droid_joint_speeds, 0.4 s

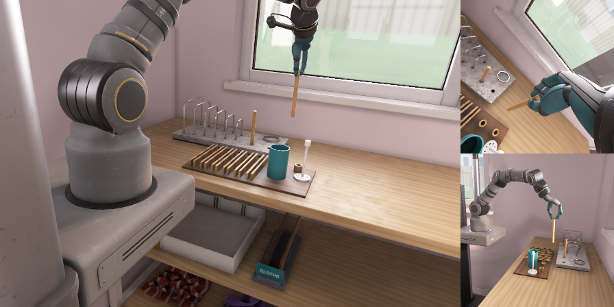R joints 4 35 -33 66 43 55 -43, 598 -187 295, -1 0 -100, 100 0 -1, 5, tips 14 32 103, 19 50 102, 3 49 102. Torso joints 583. Base. Camera -306 -359 388, 87 34 -37, 39 -92 6

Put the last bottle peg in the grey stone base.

[-0.19, 0.25, -0.01, -0.39, -0.09, 0.01, 0.41, 1.00, 0.000, 0.000, 0.000, 0.000, 0.000, 0.000, 0.000, 0.000, 0.000, 0.000, 0.000, 0.000, 0.000]
